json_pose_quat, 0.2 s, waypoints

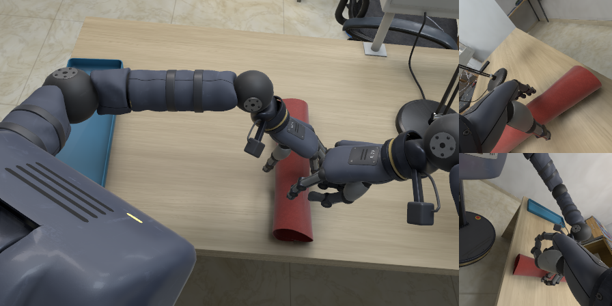R 453 -135 193, 0 0 -100, -17 99 0, 0, tips 33 78 94, 29 110 121, 5 40 64, -10 38 58, -22 37 55. L 574 -32 47, 0 0 -100, -38 92 0, 89, tips 15 3 126, 21 -100 126, 4 -103 126, -13 -103 122, -27 -100 105. Camera 30 -152 821, 53 26 -81, 52 -85 7
{"right": {"position": [0.453, -0.135, 0.193], "rotation": [0.001, -0.086, 0.996, 0.000], "gripper": 0.000, "thumb": [0.033, 0.078, 0.094], "index": [0.029, 0.110, 0.121], "middle": [0.005, 0.040, 0.064], "ring": [-0.010, 0.038, 0.058], "little": [-0.022, 0.037, 0.055]}, "left": {"position": [0.574, -0.032, 0.047], "rotation": [0.002, -0.195, 0.981, 0.001], "gripper": 0.089, "thumb": [0.015, 0.003, 0.126], "index": [0.021, -0.100, 0.126], "middle": [0.004, -0.103, 0.126], "ring": [-0.013, -0.103, 0.122], "little": [-0.027, -0.100, 0.105]}}

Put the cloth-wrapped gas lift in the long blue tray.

{"right": {"thumb": [0.033, 0.078, 0.095], "index": [0.029, 0.111, 0.121]}, "left": {"position": [0.574, -0.034, 0.026], "gripper": 0.095, "thumb": [0.015, 0.009, 0.124], "index": [0.021, -0.102, 0.126], "middle": [0.004, -0.102, 0.126], "ring": [-0.013, -0.103, 0.121], "little": [-0.028, -0.101, 0.104]}}
